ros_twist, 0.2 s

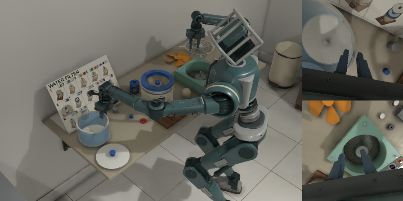R 339 -398 927, 1 0 -100, -87 -50 -1, 37. L 660 292 824, 18 -5 -98, -26 -97 1, 20. Base. Camera -133 1730 2297, 26 -72 -64, -94 -34 0

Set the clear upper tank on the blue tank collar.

right_twist: {linear: {x: 0.000, y: 0.000, z: 0.000}, angular: {x: 0.00, y: 0.00, z: 0.00}}
right_gripper: {position: 0.037}
left_twist: {linear: {x: 0.002, y: -0.001, z: -0.027}, angular: {x: 0.00, y: 0.00, z: 0.00}}
left_gripper: {position: 0.020}
cmd_vel: {linear: {x: 0.000, y: 0.000}, angular: {z: 0.00}}
